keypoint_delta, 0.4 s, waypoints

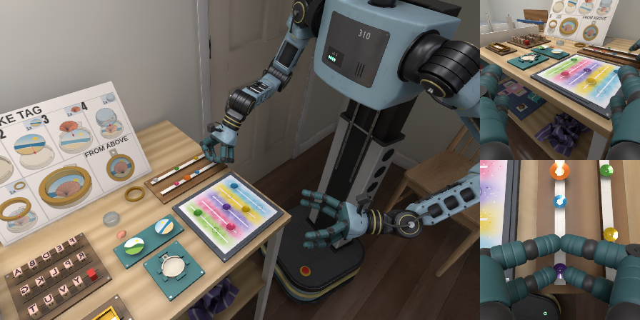R -70 651 720, -44 80 -42, -69 0 72, 0, tips 19 -6 110, 19 7 109, -19 11 110, -19 -11 110. L 189 576 445, -99 7 10, 10 2 99, 112, tips 19 66 131, 19 -66 131, -19 -66 131, -19 66 131. Base. Camera 1500, 3 66 75, 100 -4 0

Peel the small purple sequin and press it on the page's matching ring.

R499498500t500499498i500499497m500495496r500505496 L500500500499500500499500500 B500500500
